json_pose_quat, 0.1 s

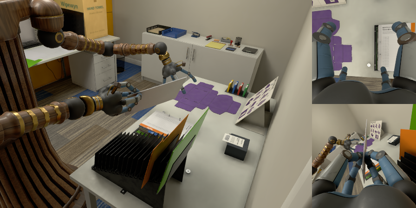R 642 104 421, 47 87 -14, 14 -23 -96, 3, tips 0 -12 178, 12 1 177, 2 11 178, -10 -2 177. L 721 608 238, 54 0 -84, 44 -86 28, 195, tips 0 110 179, 110 0 179, 0 -110 179, -110 0 179. Base. Camera 988 -654 896, -27 81 -53, 93 35 6
{"right": {"position": [0.642, 0.104, 0.421], "rotation": [0.614, -0.747, 0.096, -0.235], "gripper": 0.003, "thumb": [0.000, -0.012, 0.178], "index": [0.012, 0.001, 0.177], "middle": [0.002, 0.011, 0.178], "ring": [-0.010, -0.002, 0.177]}, "left": {"position": [0.721, 0.608, 0.238], "rotation": [0.075, 0.925, 0.258, 0.269], "gripper": 0.195, "thumb": [0.000, 0.110, 0.179], "index": [0.110, 0.000, 0.179], "middle": [0.000, -0.110, 0.179], "ring": [-0.110, 0.000, 0.179]}, "base": [0.000, 0.000, 0.000]}

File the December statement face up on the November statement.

{"right": {"position": [0.629, 0.142, 0.391], "rotation": [0.634, -0.713, 0.168, -0.249], "gripper": 0.000, "thumb": [0.000, 0.011, 0.162], "index": [-0.019, -0.005, 0.154], "middle": [-0.002, -0.021, 0.155], "ring": [0.019, 0.003, 0.156]}, "left": {"position": [0.720, 0.609, 0.238]}}
